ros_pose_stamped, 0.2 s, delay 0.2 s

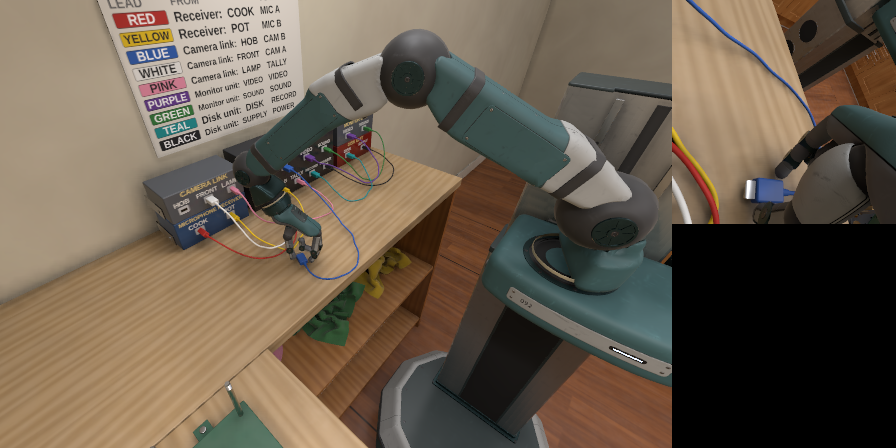R 240 -465 17, 18 -1 -98, -56 82 -10, 17, tips 16 25 124, 16 69 125, 6 44 68. Base. Camera 595 -47 540, -59 -52 -62, -66 75 0
pose: {position: {x: 0.2396, y: -0.4653, z: 0.0174}, orientation: {x: -0.296, y: 0.951, z: -0.029, w: 0.083}}
gripper: {position: 0.0166}
thumb: {thumb_x: 0.0155, thumb_y: 0.0249, thumb_z: 0.1245}
index: {index_x: 0.0156, index_y: 0.0688, index_z: 0.1250}
middle: {middle_x: 0.0064, middle_y: 0.0442, middle_z: 0.0684}
base: {forward: 0.0000, left: 0.0000, turn_left: 0.000}

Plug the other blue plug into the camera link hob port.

pose: {position: {x: 0.2393, y: -0.4645, z: 0.0394}, orientation: {x: -0.295, y: 0.951, z: -0.029, w: 0.084}}
gripper: {position: 0.0190}
thumb: {thumb_x: 0.0156, thumb_y: 0.0217, thumb_z: 0.1244}
index: {index_x: 0.0156, index_y: 0.0706, index_z: 0.1249}
middle: {middle_x: 0.0064, middle_y: 0.0431, middle_z: 0.0724}
